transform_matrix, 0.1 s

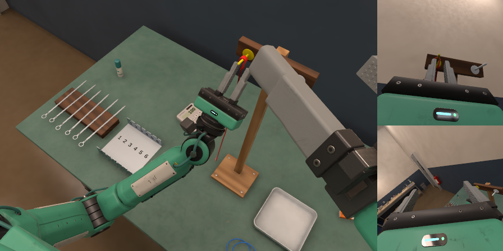R 354 -97 907, 61 79 -7, 72 -59 -37, 110. L 625 45 580, 65 -10 75, -15 -99 0, 19. Camera 169 -83 1070, 47 26 -84, 51 -86 2
right matrix: 0.334 0.719 0.609 0.354 -0.174 -0.588 0.790 -0.097 0.926 -0.370 -0.071 0.907; gripper: 0.110
left matrix: -0.742 -0.155 0.652 0.625 0.115 -0.988 -0.103 0.045 0.660 -0.001 0.751 0.580; gripper: 0.019

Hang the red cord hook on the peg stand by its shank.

right matrix: 0.333 0.720 0.609 0.355 -0.173 -0.588 0.790 -0.097 0.927 -0.368 -0.071 0.907
left matrix: -0.743 -0.153 0.652 0.625 0.115 -0.988 -0.101 0.045 0.660 0.000 0.751 0.580; gripper: 0.033
